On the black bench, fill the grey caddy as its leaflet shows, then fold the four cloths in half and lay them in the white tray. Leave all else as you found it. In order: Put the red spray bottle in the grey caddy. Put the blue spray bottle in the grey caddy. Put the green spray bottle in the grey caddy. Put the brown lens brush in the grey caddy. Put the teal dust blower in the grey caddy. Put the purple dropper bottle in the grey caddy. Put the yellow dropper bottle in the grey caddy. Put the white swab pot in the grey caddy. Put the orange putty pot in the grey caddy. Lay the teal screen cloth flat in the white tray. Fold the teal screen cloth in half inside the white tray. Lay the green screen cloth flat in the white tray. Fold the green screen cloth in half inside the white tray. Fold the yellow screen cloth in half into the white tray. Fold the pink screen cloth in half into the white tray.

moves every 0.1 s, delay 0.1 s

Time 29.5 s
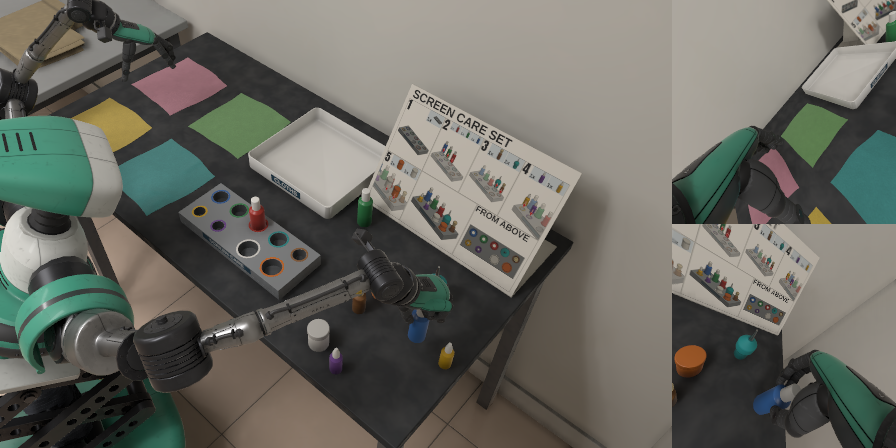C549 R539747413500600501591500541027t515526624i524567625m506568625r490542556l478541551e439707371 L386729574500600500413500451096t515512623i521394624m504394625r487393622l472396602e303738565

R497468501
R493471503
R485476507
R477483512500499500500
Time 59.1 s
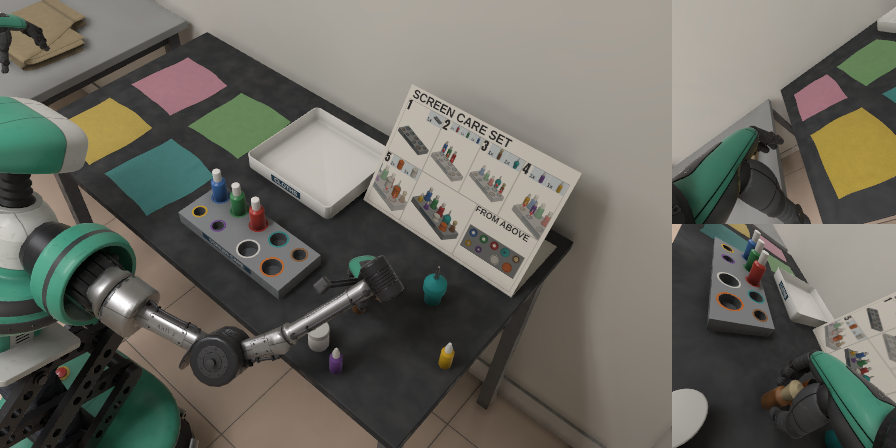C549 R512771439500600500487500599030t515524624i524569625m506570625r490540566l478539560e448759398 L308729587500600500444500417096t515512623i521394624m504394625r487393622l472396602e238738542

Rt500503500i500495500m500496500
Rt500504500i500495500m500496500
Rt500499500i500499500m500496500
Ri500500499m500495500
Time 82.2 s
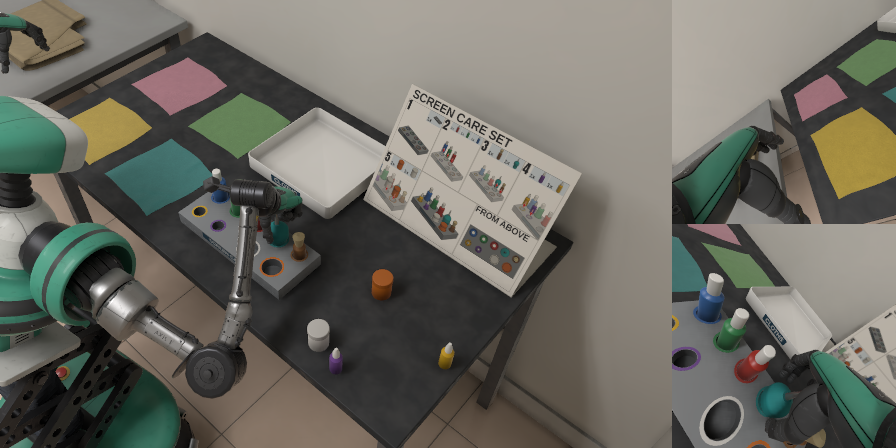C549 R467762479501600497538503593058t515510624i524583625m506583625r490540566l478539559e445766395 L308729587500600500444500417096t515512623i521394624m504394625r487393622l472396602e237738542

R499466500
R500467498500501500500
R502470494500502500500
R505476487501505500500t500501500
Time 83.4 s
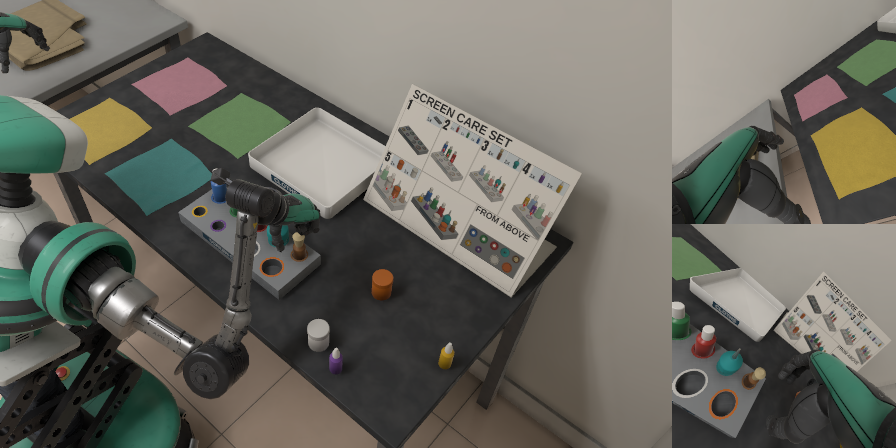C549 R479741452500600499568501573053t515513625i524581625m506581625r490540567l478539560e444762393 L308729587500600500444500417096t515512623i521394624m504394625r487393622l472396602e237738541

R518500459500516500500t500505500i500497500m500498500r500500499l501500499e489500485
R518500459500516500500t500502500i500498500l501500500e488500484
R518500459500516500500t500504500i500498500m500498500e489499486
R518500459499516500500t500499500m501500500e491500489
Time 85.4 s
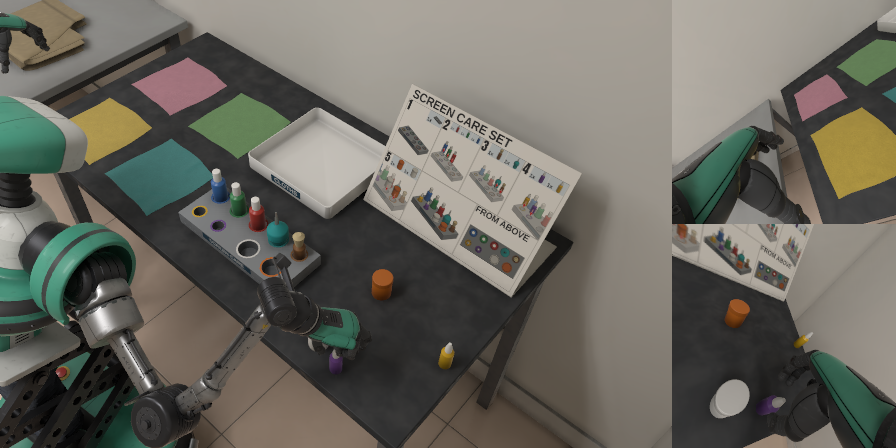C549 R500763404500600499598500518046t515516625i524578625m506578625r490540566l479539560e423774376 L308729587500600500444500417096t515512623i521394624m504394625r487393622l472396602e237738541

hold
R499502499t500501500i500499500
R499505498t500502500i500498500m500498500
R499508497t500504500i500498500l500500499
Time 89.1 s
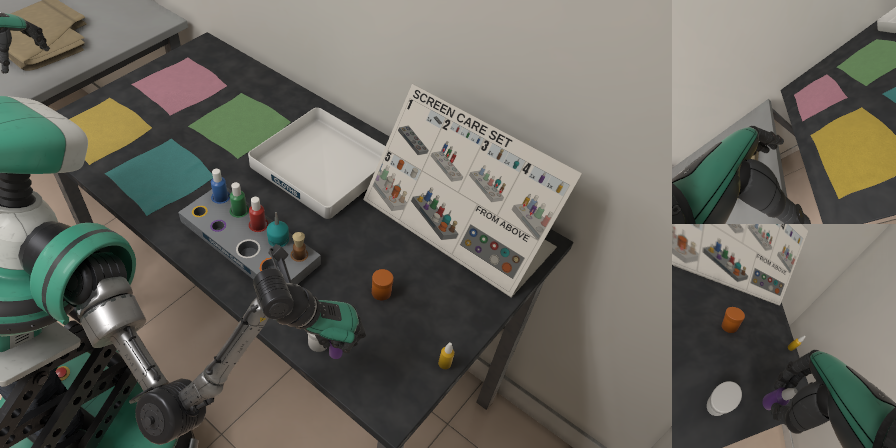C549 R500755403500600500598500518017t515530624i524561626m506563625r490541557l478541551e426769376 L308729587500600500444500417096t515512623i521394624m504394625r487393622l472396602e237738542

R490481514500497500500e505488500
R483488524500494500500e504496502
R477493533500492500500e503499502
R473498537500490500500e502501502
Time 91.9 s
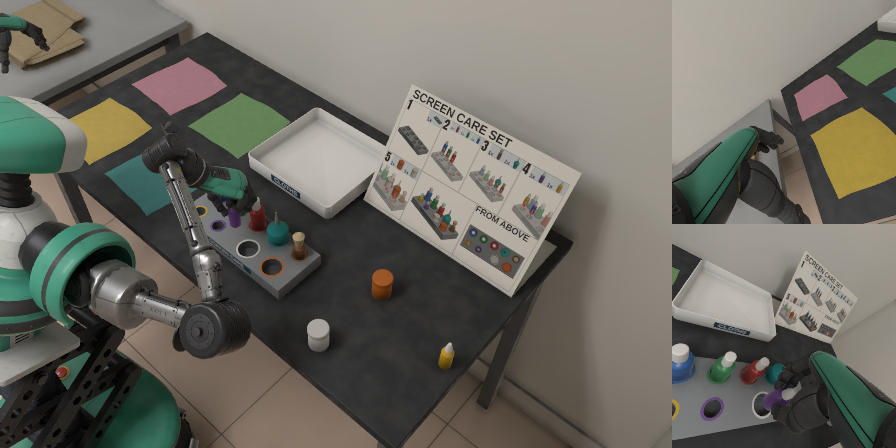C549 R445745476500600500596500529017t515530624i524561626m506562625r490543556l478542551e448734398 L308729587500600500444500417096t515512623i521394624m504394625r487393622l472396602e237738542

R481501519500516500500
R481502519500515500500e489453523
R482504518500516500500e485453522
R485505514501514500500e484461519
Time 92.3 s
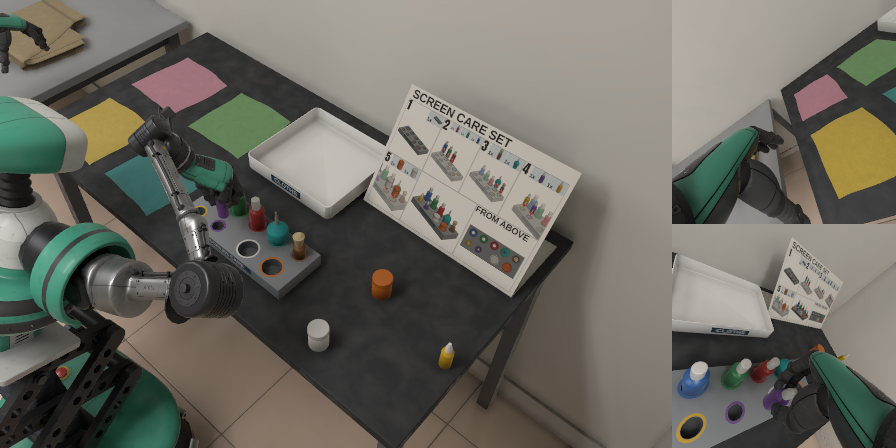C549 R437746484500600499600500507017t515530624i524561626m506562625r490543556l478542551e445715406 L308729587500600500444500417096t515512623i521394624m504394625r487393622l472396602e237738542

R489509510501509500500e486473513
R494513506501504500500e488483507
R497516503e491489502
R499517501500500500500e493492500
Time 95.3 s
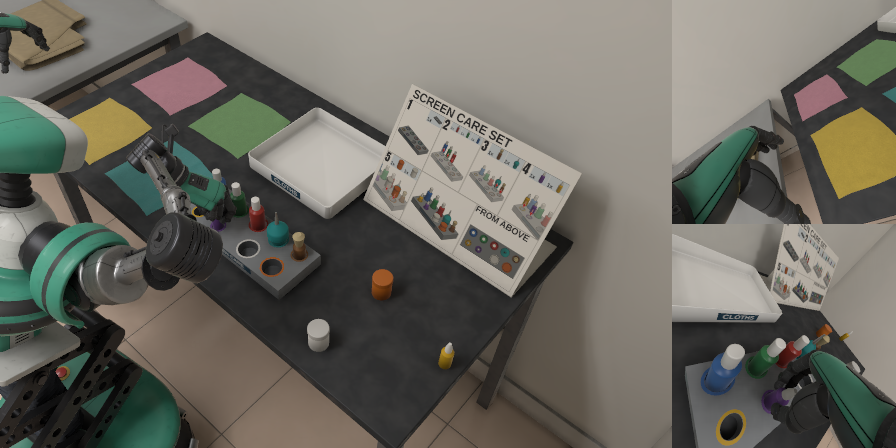C549 R432765489501600502600499492017t515530624i524561626m506562625r490543556l478542551e438700413 L308729587500600500444500417096t515512623i521394624m504394625r487393622l472396602e237738542

R500506500
R500504500
R500503500
hold
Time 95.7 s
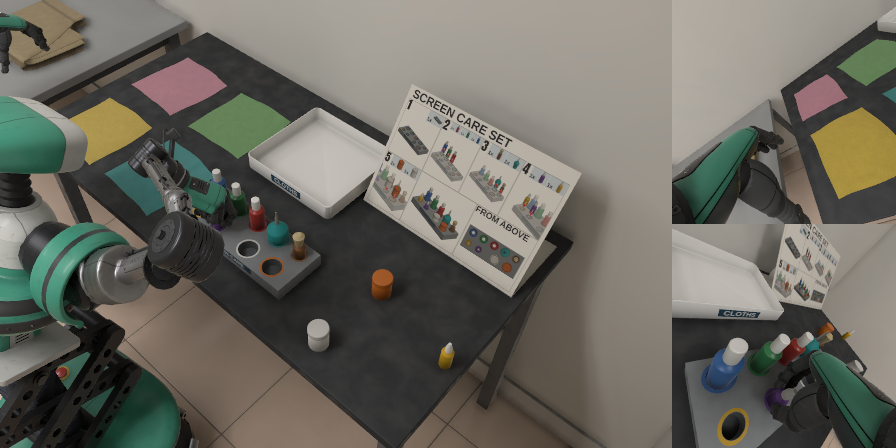C549 R432768489501600502600499492017t516530625i524561626m506562625r490543556l478542551e438701414 L308729587500600500444500417096t515512623i521394624m504394625r487393622l472396602e237738542

hold
Rt501512497i498493498m500495499
Rt500504499i499498499m500498499
Rt500499500i500501500m500501500
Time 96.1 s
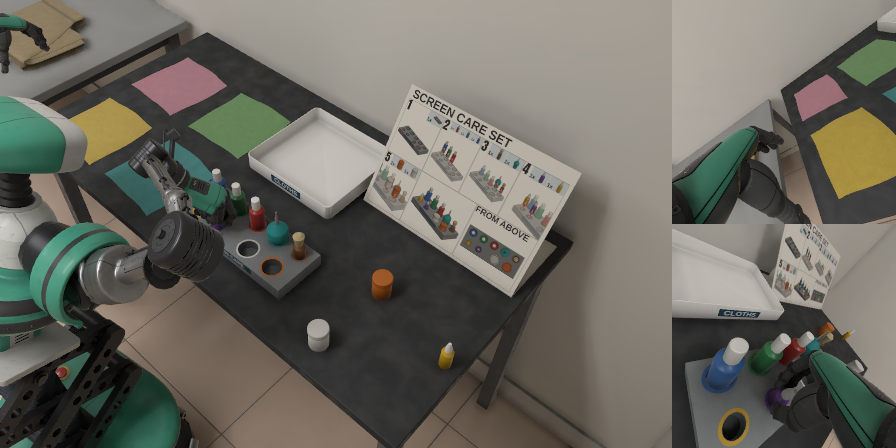C549 R432768489501600502600499491017t516530625i524561626m506562625r490543556l478542551e438701414 L308729587500600500444500417096t515512623i521394624m504394625r487393622l472396602e237738541

Rt500499500
Rt500498500i500501500m500502500
Rt500498500i500502500m500502500
Rt500495500i500507500m500506500r500499501l500499501
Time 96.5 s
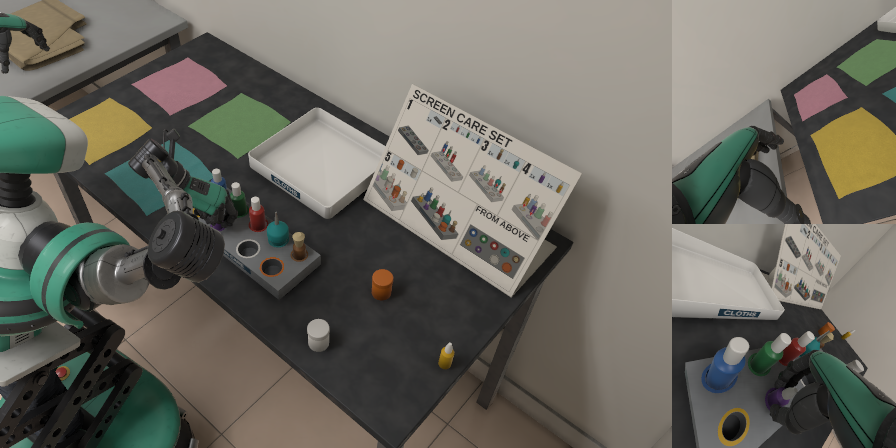C549 R432768489501600502600499491021t515527625i524563626m506565625r490543556l478542551e438701414 L308729587500600500444500417096t515512623i521394624m504394625r487393622l472396602e237738542

Rt500494500i500509500m500507500r500500503
Rr500499504l501498505
Rr500497504l501499504
Rr500498506l501499506
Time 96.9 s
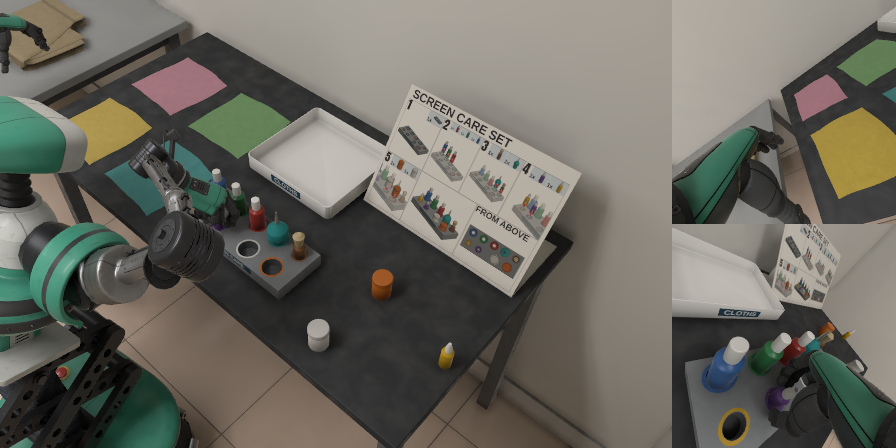C549 R432768489501600502600499491035t515522625i524572626m506572625r490542559l478540554e438701414 L308729587500600500444500417096t515512623i521394624m504394625r487393622l472396602e237738542

hold
Rt500500499l501499503
Rr500500502l500500502
Rl500500501
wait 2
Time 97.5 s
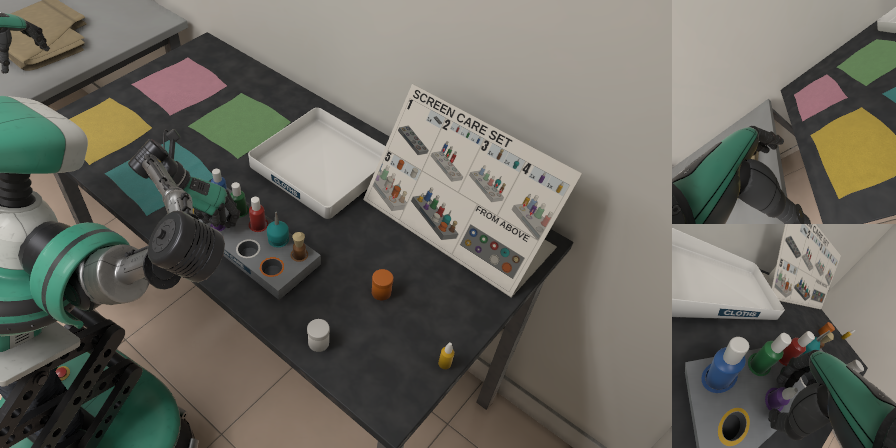C549 R432768489501600502600499491036t515521624i524572626m506572625r490540566l479539559e438701414 L308729587500600500444500417096t515512623i521394624m504394625r487393622l472396602e237738542

R499493500
R499485500
R499476499
R500470499
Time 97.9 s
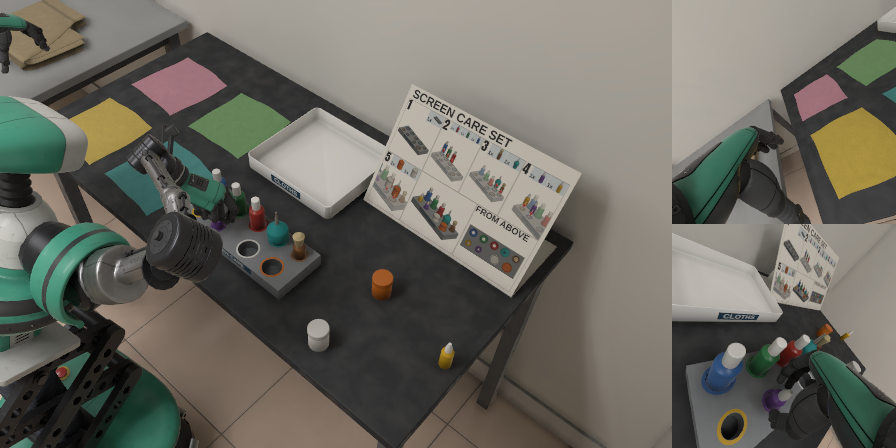C549 R432764489501600502600499492036t515521624i524572626m506572625r490540566l479539559e438700413 L308729587500600500444500417096t515512623i521394624m504394625r487393622l472396602e237738542

R500467499
R500466499
R501468498
R505473496e489494489
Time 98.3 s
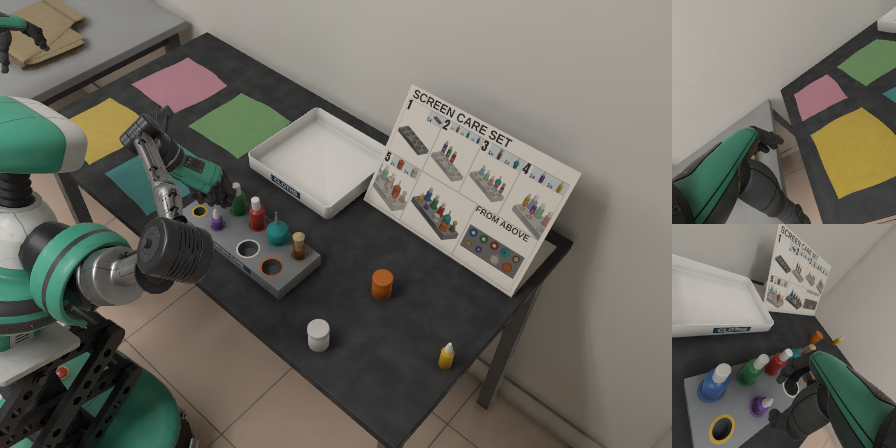C549 R432752489501600502600499492036t515521624i524572626m506572625r490540566l479539559e435698410 L308729587500600500444500417096t515512623i521394624m504394625r487393622l472396602e237738542

R518482488e490500479
R529490480m500501500e494510470
R536496474500500501500e494515467
R538500472t500499501i500501500e492517467
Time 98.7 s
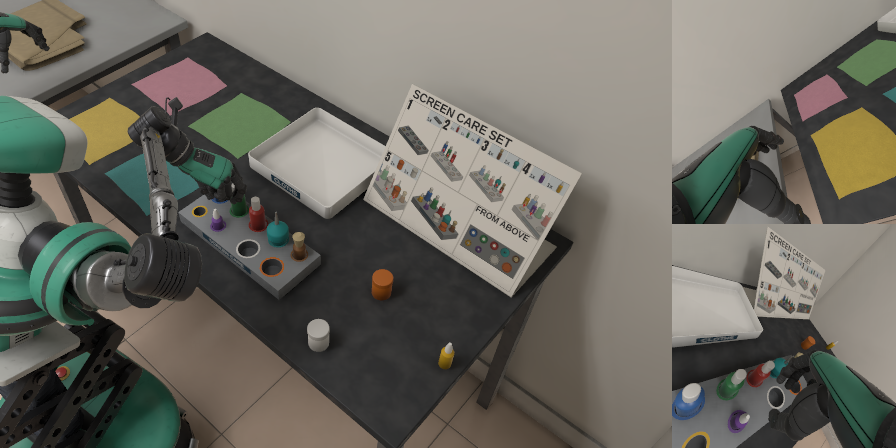C549 R441744483501600502600499492036t515521624i524572626m506572625r490540566l479539559e432699402 L308729587500600500444500417096t515512623i521394624m504394625r487393622l472396602e237738542

R539500473e492517470
R539500473m500501500e494519474
R539500473499500499500e498523477
R539501472t500499500i500501500e500525481
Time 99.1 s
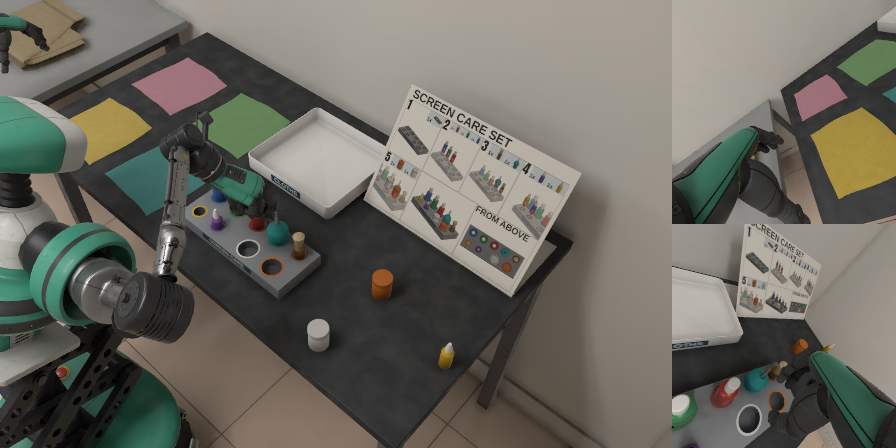C549 R455743474500600503600500492038t515520625i524573626m506573625r490540566l479539559e429707389 L308729587500600500444500417096t515512623i521394624m504394625r487393622l472396602e237738541

R539501472499500500500e498521483
R539500472m500501500
R539500472
R539500473499500499500t500499500i500501500
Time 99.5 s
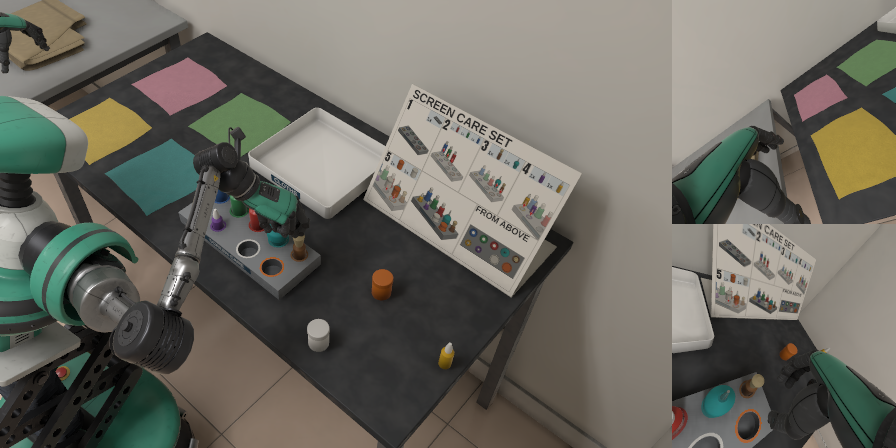C549 R474744461500600502600501493040t515519625i524574626m506574625r490540566l479539559e428717381 L308729587500600500444500417096t515512623i521394624m504394625r487393622l472396602e237738542

R539500473
R539500473m500501500
R539500473499499499500
R539500472t500499500i500501500
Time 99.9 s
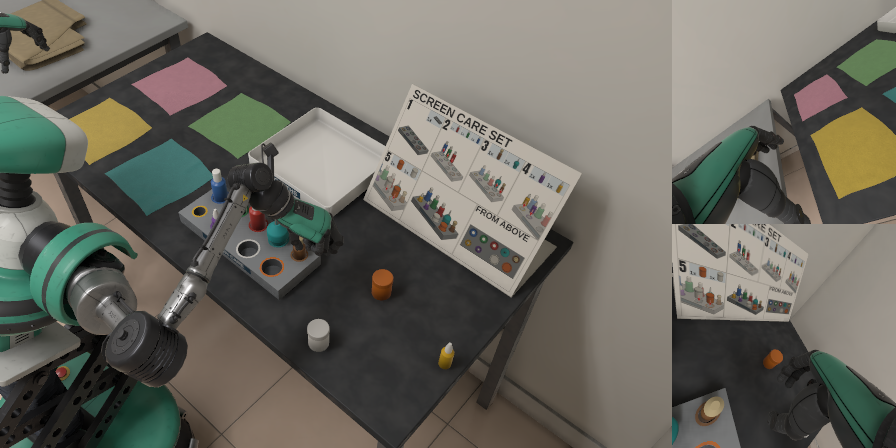C549 R488744451500600502600500493041t515519625i524575626m506575625r490540566l479539559e426719378 L308729587500600500444500417096t515512623i521394624m504394625r487393622l472396602e237738542

R539500472
R539500473500500500500m500501500
R539500473
R539500473t500499500i500501500
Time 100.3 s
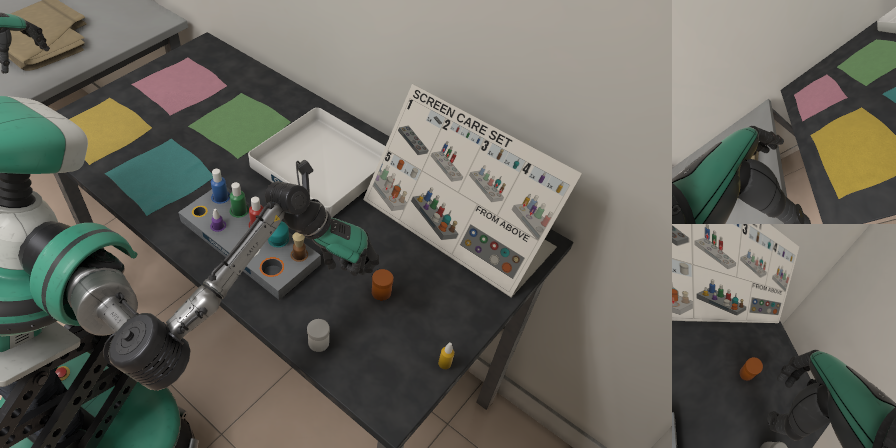C549 R507744438499600501600501495043t515518625i524576626m506576626r490540566l479539559e427721377 L308729587500600500444500417096t515512623i521394624m504394625r487393622l472396602e237738542

R539500473499500499500
R539500474t500499500m500501500
R539499474499499499500
R539499474t500499500i500501500
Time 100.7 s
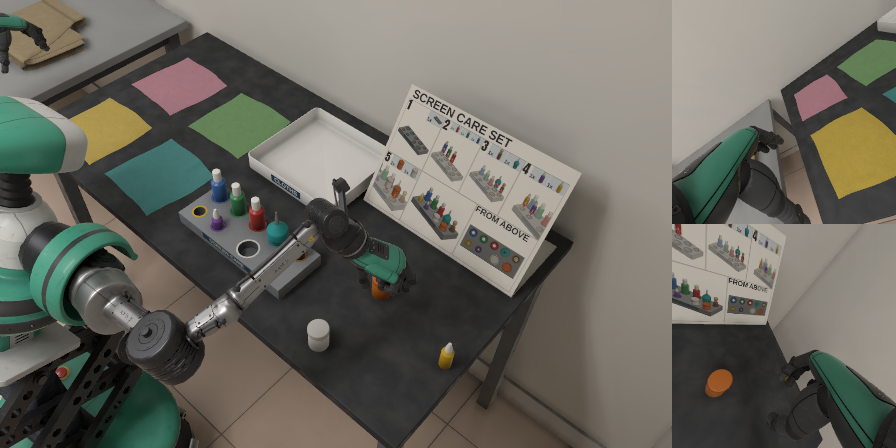C549 R524744427500600501600501495044t515517625i524577626m506577626r490540566l479539559e432723381 L308729587500600500444500417096t515512623i521394624m504394625r487393622l472396602e237738542

R539499475
R538499476t500499500m500501500e520504522
R534500479e516496523
R529500481499499499500e512489523
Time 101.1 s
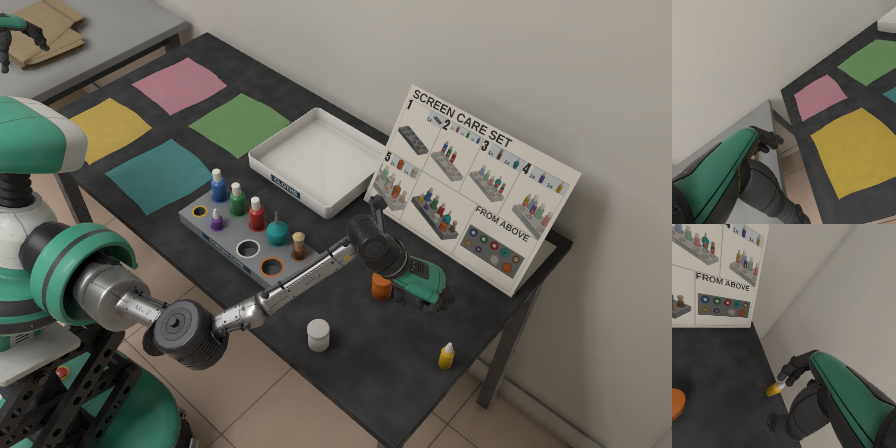C549 R540743416499600501600501496046t515517625i524577626m506578626r490540566l479539559e440727389 L308729587500600500444500417096t515512623i521394624m504394625r487393622l472396602e237738541

R527500483t500499500i499501500e511484527
R525502486e513485531
R523507488500500499500e515492535
R517513492e510501521
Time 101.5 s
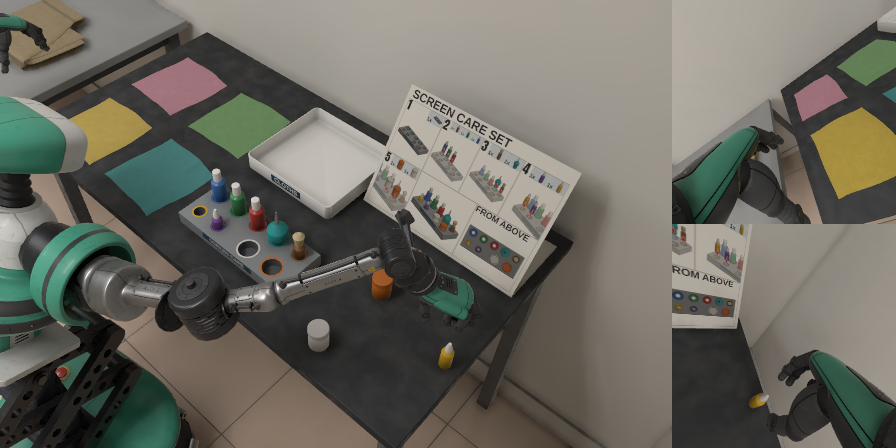C549 R549744409499600500600501496047t515516625i523578626m506578626r490540566l479539559e445721400 L308729587500600500444500417096t515512623i521394624m504394625r487393622l472396602e237738542

R509518496e503507500
R503522498
R501525499
R500525500
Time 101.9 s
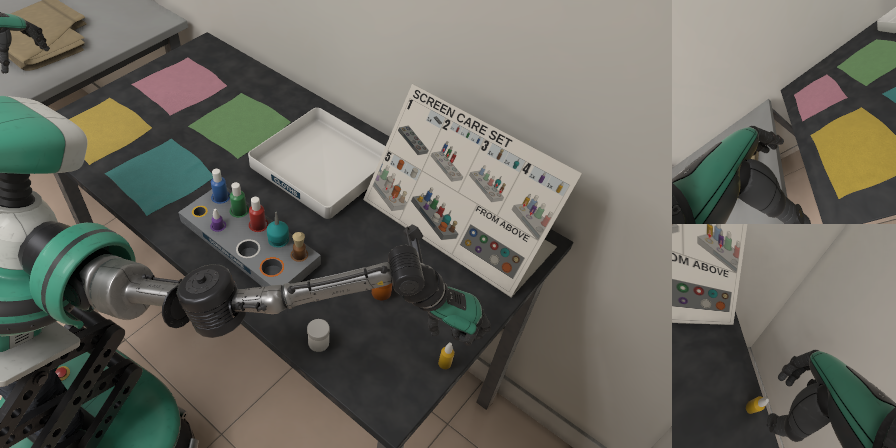C549 R553752406500600500600500496047t515516625i523578626m506578626r490540566l479539559e447723403 L308729587500600500444500417096t515512623i521394624m504394625r487393622l472396602e237738541

R500524500
R500520500
R500515500
R500508500
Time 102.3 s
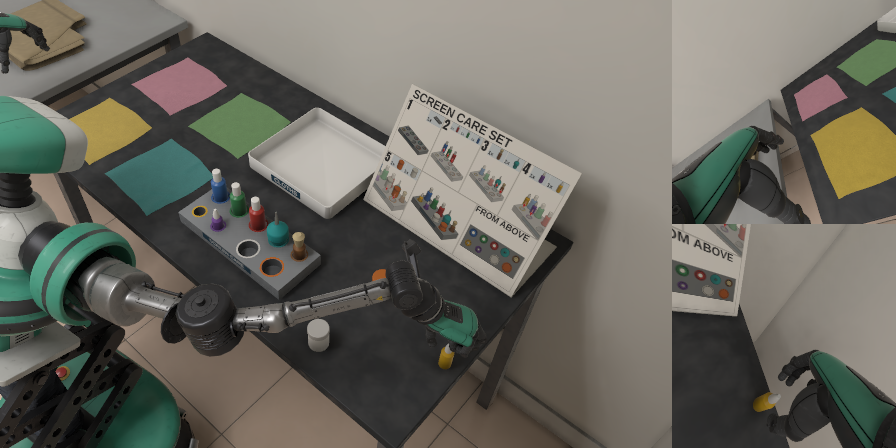C549 R553763406500600500600500496047t515516625i523578626m506578626r490540566l479539559e446729398 L308729587500600500444500417096t515512623i521394624m504394625r487393622l472396602e237738541

R500503500
hold
hold
R500502500t500501500i500499500m500499500
R500505500t500502500i500497500m500497500
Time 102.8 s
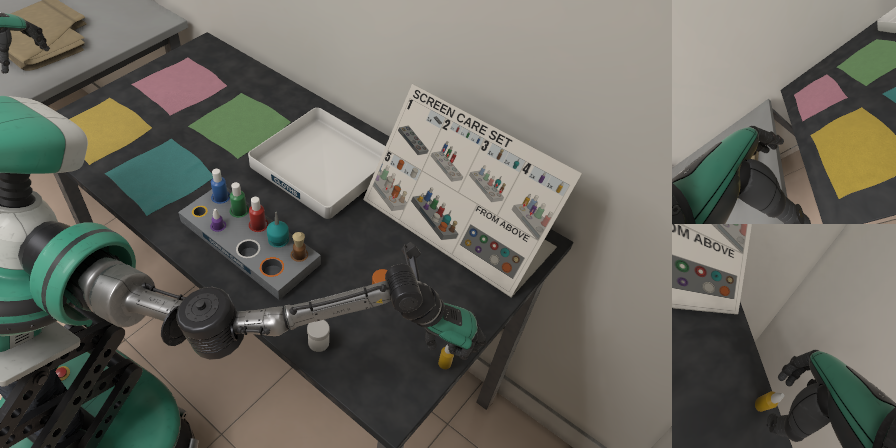C549 R553764407500600500600500496047t515516625i523578626m506578626r490540566l479539559e446731397 L308729587500600500444500417096t515512623i521394624m504394625r487393622l472396602e237738541

R500509500t501505499i500497499m500497499
R500511500t500503500i500497500m500498500
R500512500t500503500i500498500m500498500
R500510500t500506499i500496499m500496499r500500498l500500498
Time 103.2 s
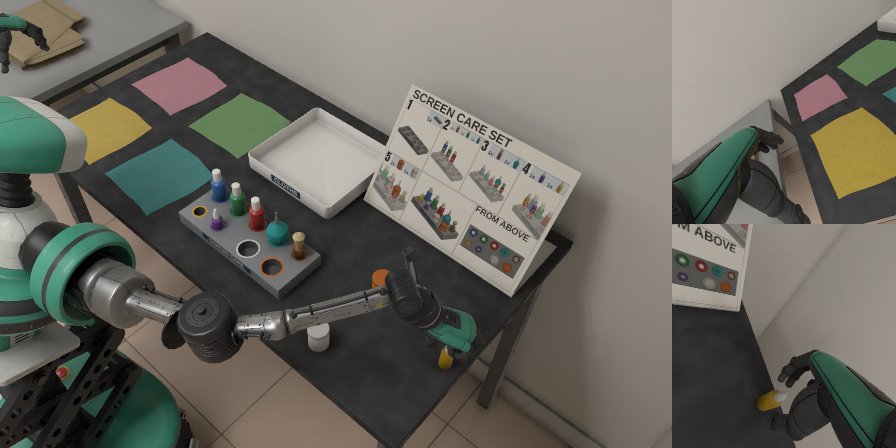C549 R553768407500600500600500496041t515519624i523575625m506575625r490540566l479539559e446733396 L308729587500600500444500417096t515512623i521394624m504394625r487393622l472396602e237738541

R500507500t500501500i500498500m500499500r500500501l501500500
R500505500m500499500r500500501l500500501
hold
hold
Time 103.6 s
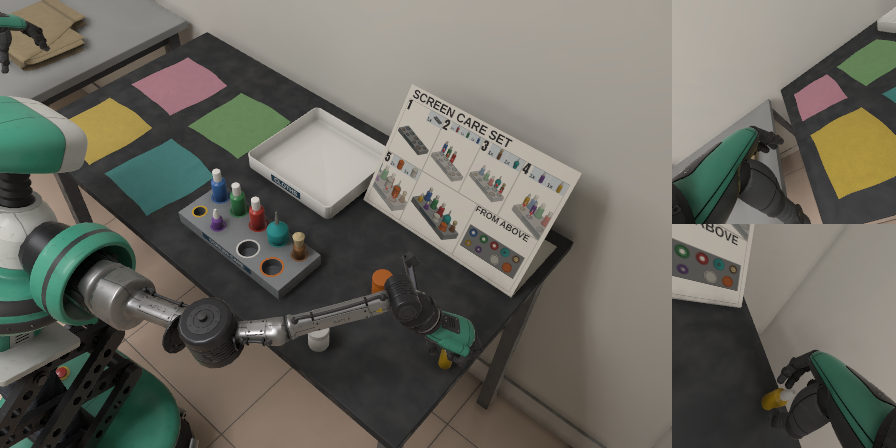C549 R554771407500600500600500496036t515522624i523572626m506573625r490540566l479539559e446735395 L308729587500600500444500417096t515512623i521394624m504394625r487393622l472396602e237738541

hold
Rt500505500i500494500m500496500
hold
Rt500505500i500494500m500495500
Rt500505500i500494500m500496500
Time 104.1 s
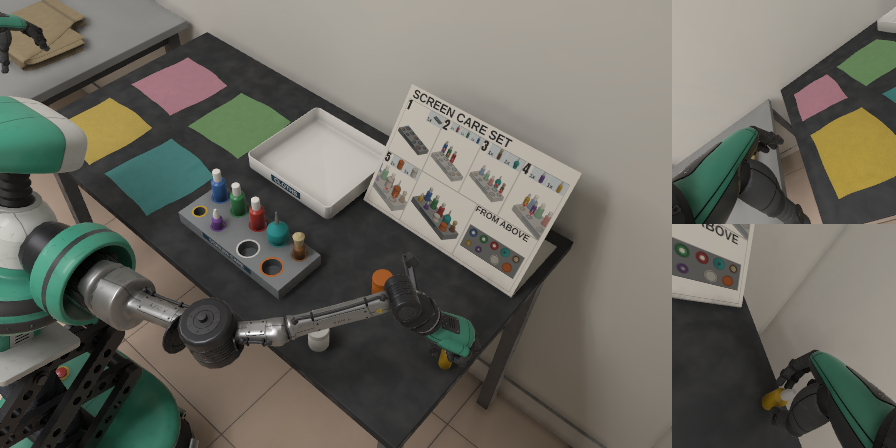C549 R554771407500600500600500496028t515525625i523567626m506569625r490540566l478539560e446736395 L308729587500600500444500417096t515512623i521394624m504394625r487393622l472396602e237738541

Rt500504500i500494500m500496500
Rt500505500i500494500m500495500
Rt500500499i500499499m500495500
Rm500495500
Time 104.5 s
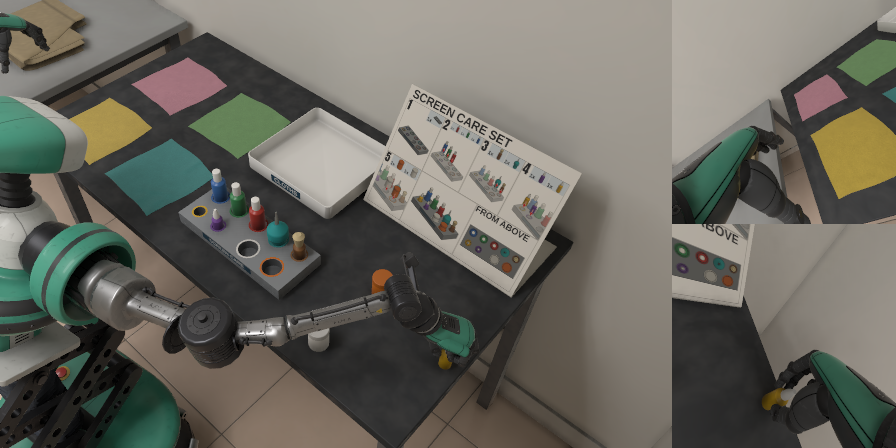C549 R554771407500600500600500496020t515528625i524562626m506564625r490540566l478539560e446736395 L308729587500600500444500417096t515512623i521394624m504394625r487393622l472396602e237738541

Rt500505499i500496499m500500499
Rt501512498i500493499m500499499r500500498l501500498
Rt501514497i499492498m500498498r500500497
Ri499493498m500496498r500500497l501500497
